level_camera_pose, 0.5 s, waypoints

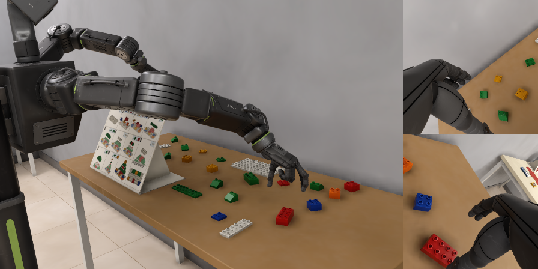R 193 404 954, 0 100 0, 90 0 -44, 76, tips 13 -6 104, 20 81 105, 5 85 105, -8 34 56, -18 33 50. L -198 206 1502, 0 100 0, -74 0 -67, 81, tips 13 10 103, 18 -89 104, 3 -90 105, -11 -90 102, -24 -88 86. Base. Camera 506, -2 25 97, 100 8 0
R548601489500600500590500456076t500500500i500500500m500500500r500500500l500500500 L451552626500600500426500433081t500500500i500500500m500500500r500500500l500500500 B500500500

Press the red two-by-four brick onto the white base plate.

R547615489500600500589500455056t500512500i500490500m500490500
